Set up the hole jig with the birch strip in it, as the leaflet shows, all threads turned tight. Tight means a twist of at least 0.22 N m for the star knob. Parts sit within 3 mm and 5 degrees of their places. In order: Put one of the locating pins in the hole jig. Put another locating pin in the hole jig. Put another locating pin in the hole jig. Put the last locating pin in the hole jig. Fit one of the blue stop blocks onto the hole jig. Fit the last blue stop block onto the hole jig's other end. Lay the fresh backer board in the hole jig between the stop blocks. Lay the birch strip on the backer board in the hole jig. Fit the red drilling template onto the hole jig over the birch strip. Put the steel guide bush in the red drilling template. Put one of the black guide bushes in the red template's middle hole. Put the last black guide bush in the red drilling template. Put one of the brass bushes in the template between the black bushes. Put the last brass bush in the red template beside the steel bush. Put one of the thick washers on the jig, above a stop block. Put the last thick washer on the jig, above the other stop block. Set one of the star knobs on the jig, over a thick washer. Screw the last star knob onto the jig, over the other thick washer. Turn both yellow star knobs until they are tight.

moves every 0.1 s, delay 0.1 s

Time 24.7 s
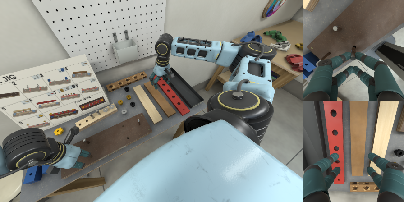C555 R515614360500600500414500449063t519460631i519540631m481540631r481461631e585556328 L431622263500600500598500483005t519510630i519488631m481494630r481504630e389531210

Lt500490495i500518491m500516491r500484491
Lt500494498i500512495m500510495r500490495
hold
L500500499
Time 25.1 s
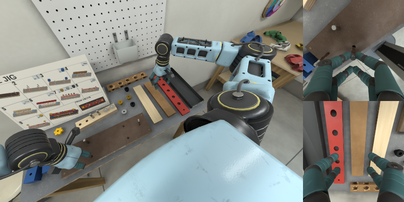C555 R515614360500600500414500449063t519460631i519540631m481540631r481461631e584556328 L431623263500600500598500483007t519511631i519488631m481494630r481505630e388532210

L500502499
L501504499
L501505500
L501506500
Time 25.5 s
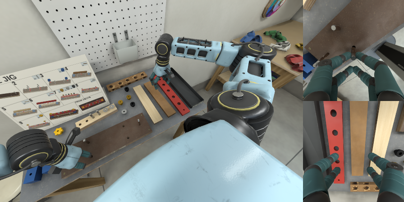C555 R515614360500600500414500449063t519460631i519540631m481540631r481461631e584556328 L431623263500600500598500483007t519511631i519488631m481494630r481505630e388532211

L501505500
L500505499
L500504499
L500505499e497508499
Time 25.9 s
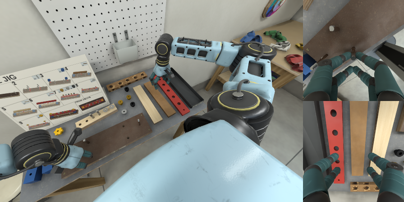C555 R515614360500600500414500449063t519460631i519540631m481540631r481461631e584556328 L432625263500600500598500483007t519511631i519488631m481494630r481505630e388533212

L500505499e497511499
L500506499e496513498
L500506498
L500507498
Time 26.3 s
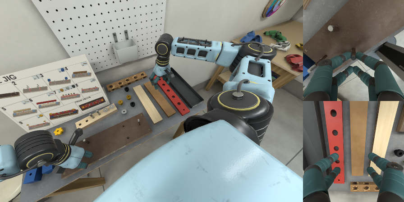C555 R515614360500600500414500449063t519460631i519540631m481540631r481461631e584556328 L432627263500600500598500483007t519511631i519488631m481494630r481505630e388536212

L500506499
L500506499
L500504499
hold
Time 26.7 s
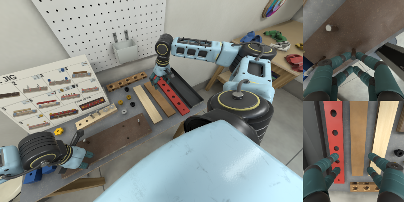C555 R515614360500600500414500449063t519460631i519540631m481540631r481461631e584556328 L432629263500600500598500482007t519511631i519488631m481494630r481505630e387538212

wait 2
Lt500494498i500509496m500508496r500492496
L500499499t500498499i500503499m500503499r500497499
Lt500501500i500499500m500499500r500501500
L500498499t500503500i500497500m500497500r500503500
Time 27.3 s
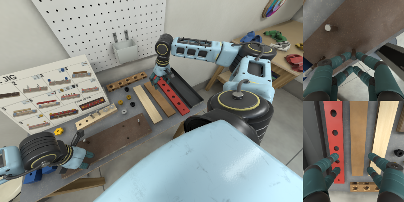C555 R515614360500600500414500449063t519460631i519540631m481540631r481461631e584556328 L432630263500600500598500483007t519511631i519488631m481493631r481505631e387538212

Lt500505500i500495500m500495500r500505500
L500496499t500509500i500491500m500489500r500512500
L500489502t500506500i500495500r500512500
L498481508t500503500m500492500
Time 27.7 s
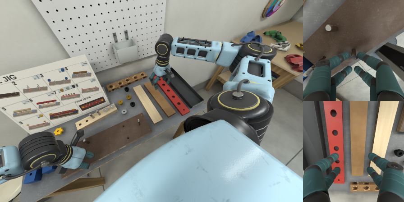C555 R515614360500600500414500449063t519460631i519540631m481540631r481461631e584556328 L432629263500600500598500483018t519517631i519483631m481488631r481511631e387538212

L494477524
L489477541
L485483557
L483490566
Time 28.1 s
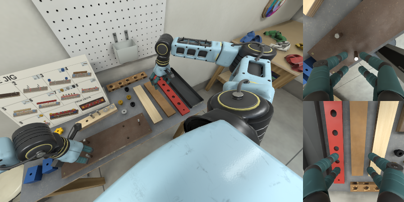C555 R515614360500600500414500449063t519460631i519540631m481540631r481461631e584556328 L430623269500600500598500483024t519520631i519480631m481480631r481520631e388535214

L482496571e517506546
L482500572
L482503570
L484505565
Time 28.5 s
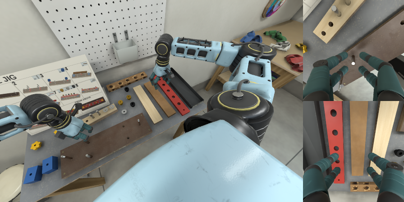C555 R515614360500600500414500449063t519460631i519540631m481540631r481461631e585556328 L424621290500600499598500483024t519520631i519480631m481480631r481520631e393537227

L486507553
L490508539
L493506523
hold
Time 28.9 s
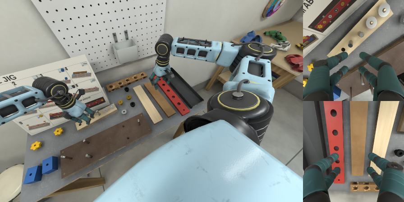C555 R515615360500600500414500449063t519460631i519540631m481540631r481461631e585556327 L420623309501600499598499483024t519520631i519480631m481480631r481520631e400542239

L498502503
hold
L500500499
hold
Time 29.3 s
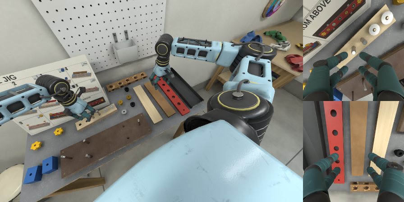C555 R515614360500600500414500449063t519460631i519540631m481540631r481461631e585556328 L419624312500600500598500483024t519520631i519480631m481480631r481520631e401544241

L500500499
L500506499
L500513498
L500518498
L500518498
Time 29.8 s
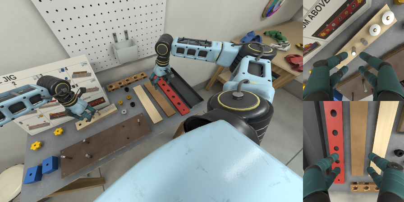C555 R515614360500600500414500449063t519460631i519540631m481540631r481461631e585556328 L419625312500600500598500483024t519520631i519480631m481480631r481520631e401545242

L500513499
hold
hold
hold
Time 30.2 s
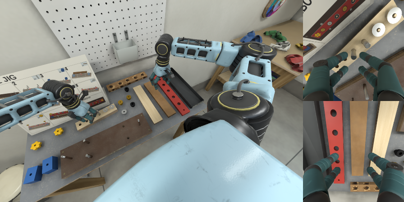C555 R515615360500600500414500449063t519460631i519540631m481540631r481461631e585556328 L419630312500600500598500483024t519520631i519480631m481480631r481520631e402547242

L500500498
hold
Lt500495500i500505500m500504500r500496500
hold
Lt500495500m500504500r500496500
Lt500495500i500505500m500504500r500496500
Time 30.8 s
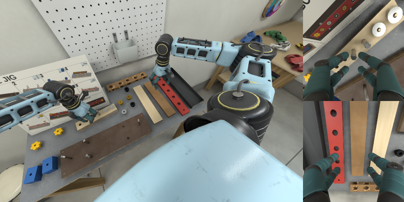C555 R515615360500600500414500449063t519460631i519540631m481540631r481461631e585556328 L419630312500600500598500483017t519517631i519483631m481482631r481518631e402547242

Lt500495500i500505500m500504500r500496500
Lt500495500i500505500m500504500r500496500
Lt500499500i500499500m500504500r500496500
Lm500504500r500496500
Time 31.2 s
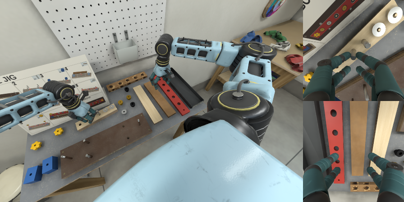C555 R515615360500600500414500449063t519460631i519540631m481540631r481461631e585556328 L419630312500600500598500483009t519512632i519487631m481487631r481513631e402547242

Li500500499m500504500r500496500
Lm500504500r500496500
Lm500504500r500496500
Lm500504500r500496500
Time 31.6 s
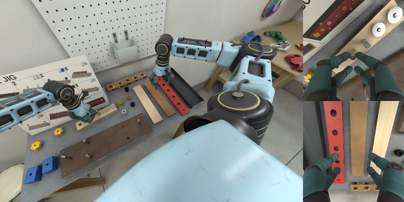C555 R515615360500600500414500449063t519460631i519540631m481540631r481461631e585556328 L419630312500600500598500483010t519512632i519486631m481492631r481508631e402547242

Lt500495498i500505498m500504498r500496498
Lt500489495i500515494m500513493r500487493
Lt500484492i500524488m500521487r500479487
Lt500484492i500525487m500522486r500478486
Lr500479487
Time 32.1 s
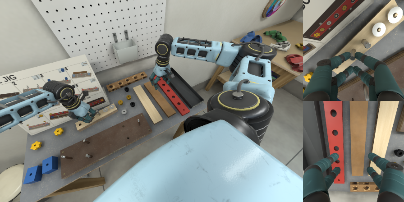C555 R515615360500600500414500449063t519460631i519540631m481540631r481461631e585556328 L419630312500600500598500483006t519510630i519487630m481494630r481505630e402547242

Lm500521487
Lt500488494i500521490m500518490r500482490
Lt500493498i500513495m500511495r500489495
Lt500494498i500511496m500508496r500492496
hold
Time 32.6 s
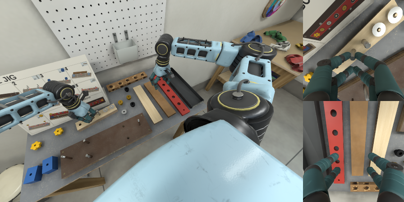C555 R515615360500600500414500449063t519460631i519540631m481540631r481461631e585556328 L419630312500600500598500483007t519510631i519487631m481494630r481505630e402547242

hold
L499490499
L500479499
L502467498
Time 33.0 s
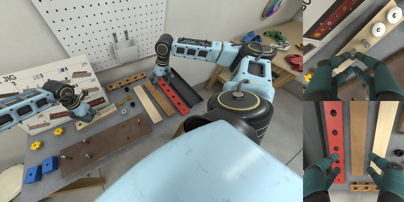C555 R515615360500600500414500449063t519460631i519540631m481540631r481461631e585556328 L419629312500600500598500483007t519510631i519487631m481494630r481506630e402547242

L508461496
L521467492
L537479488t500492496i500514494m500511494r500489494e505482502
L552492484t500490496i500516493m500514493r500486493
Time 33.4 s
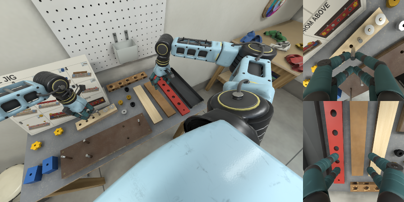C555 R515615360500600500414500449063t519460631i519540631m481540631r481461631e585556328 L423619311500600501598500483007t519510631i519487631m481494630r481506630e401542240

L562501481t500488495i500519491m500516491r500484491
L567505479t500487494i500521489m500518490r500482490
L569506478t500486493i500524488m500520488r500480488
L567506479t500485493i500525487m500521487r500479487
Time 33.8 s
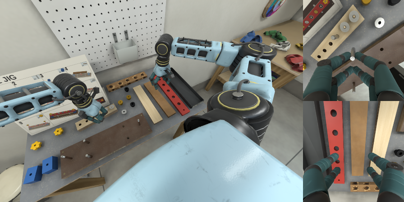C555 R515615360500600500414500449063t519460631i519540631m481540631r481461631e584556328 L441619306499600500598501483006t519510630i519487630m481495630r481505630e404538243

L561506481
L547508485i500524487
L532510489
L517508493t500487494i500522489m500519489r500481489
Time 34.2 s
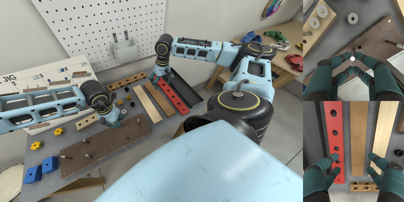C555 R515615360500600500414500449063t519460631i519540631m481540631r481461631e584556328 L459621300499600500598501483006t519509630i519488630m481495629r481505629e410537248

L508505496t500492496i500515493m500512494r500488494
Lt500494498i500511495m500508496r500492496
Lt500494498
L500499499
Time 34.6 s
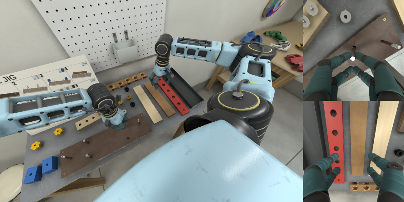C555 R515614360500600500414500449063t519460631i519540631m481540631r481461631e584556328 L463623299500600500598500483007t519510631i519487630m481494630r481506630e412538250

hold
hold
L501502499
L502504499
L502505499
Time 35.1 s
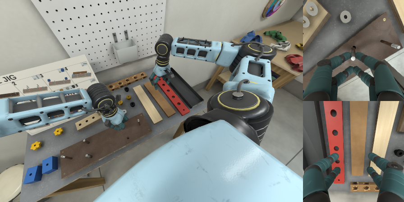C555 R515614360500600500414500449063t519460631i519540631m481540631r481461631e584556328 L463623300500600500598500483007t519511631i519488630m481494630r481506630e412538250

L502505499
L501505498
L500505498
L500505498
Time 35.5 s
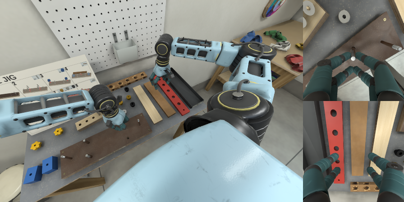C555 R515615360500600500414500449063t519460631i519540631m481540631r481461631e584556328 L463625300500600500598500483007t519511631i519488630m481494630r481506630e412539251

L500506499
L500506499
L500507499
L500507499
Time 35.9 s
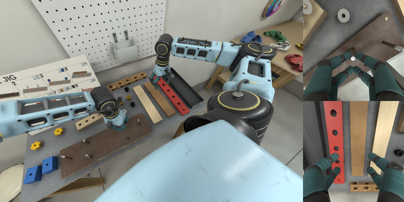C555 R515614360500600500414500449063t519460631i519540631m481540631r481461631e584556328 L463627300500600500598500483007t519511631i519488630m481494630r481506630e412540251

L500507498
hold
hold
hold
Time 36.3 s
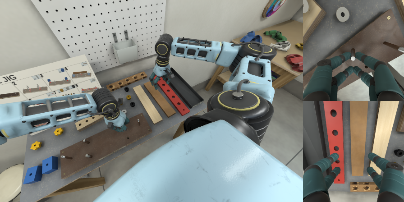C555 R515614360500600500414500449063t519460631i519540631m481540631r481461631e584556328 L463629299500600500598500483007t519511631i519488630m481494630r481506630e413541252

L500500499
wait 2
L500499499t500495498i500508497m500507497r500493497
Lt500498499i500503499m500502499r500498499
L500498499t500501500i500499500m500499500r500501500
L500497499t500503500i500497500m500497500r500503500
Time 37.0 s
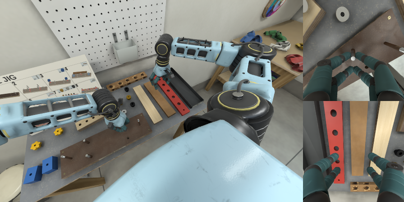C555 R515614360500600500414500449063t519460631i519540631m481540631r481461631e584556328 L463629300500600500598500483008t519511631i519487630m481494630r481506630e413542252

Lt500505500i500495500m500495500r500505500
L499496499t500508500i500491500m500489501r500511501
L498491499i500495500m500490501r500511501
L495484501500498500500i500498500m500492501e499489497
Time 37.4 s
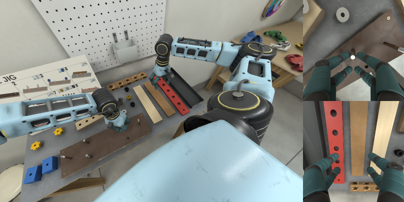C555 R515614360500600500414500449063t519460631i519540631m481540631r481461631e584556328 L463628300500600500598500483018t519516631i519482631m481488630r481511630e413541252

L485478506500495500500t500501500
L473476512500492500500
L459481519500489500500r500501500
L450488523500486500500
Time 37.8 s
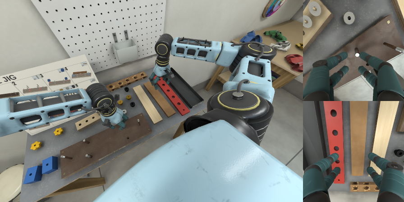C555 R514614360500600500414500449063t519460631i519540631m481540631r481461631e584556328 L460623301500600500599500487024t519520631i519480631m481481631r481519631e411538250

L444496525500485500500
L443501526500484500500
L446505525500485500500
L451506523501486501500
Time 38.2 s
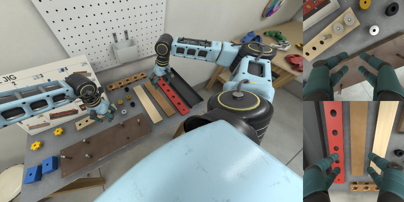C555 R515614360500600500414500449063t519460631i519540631m481540631r481461631e584556328 L444620309501600500600499502024t519520631i519480631m481481631r481520631e408539247

L461508518501489501500
L471508512501492501500
L483506506
hold
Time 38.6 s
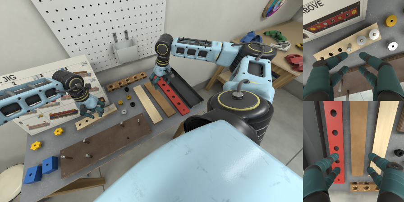C555 R515614360500600500414500449063t519460631i519540631m481540631r481461631e585556328 L430623316500600500599500515024t519520631i519480631m481481631r481520631e407543247

L497501500
hold
L500500499500499500500
hold
